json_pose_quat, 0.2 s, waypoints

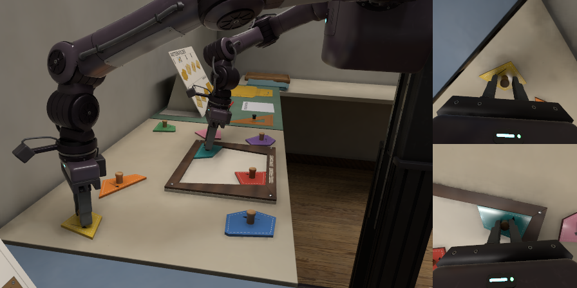R 429 -95 33, 19 5 -98, 29 -96 0, 17. L 595 343 23, 0 0 -100, 67 -75 0, 32. Base. Camera 266 876 384, 13 -93 -33, -99 -16 5
{"right": {"position": [0.429, -0.095, 0.033], "rotation": [0.013, -0.985, -0.145, -0.097], "gripper": 0.017}, "left": {"position": [0.595, 0.343, 0.023], "rotation": [0.000, -0.934, -0.356, 0.000], "gripper": 0.032}, "base": [0.000, 0.000, 0.000]}

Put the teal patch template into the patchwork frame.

{"right": {"position": [0.429, -0.095, 0.032], "rotation": [0.015, -0.985, -0.145, -0.096], "gripper": 0.000}, "left": {"position": [0.594, 0.343, 0.024]}}
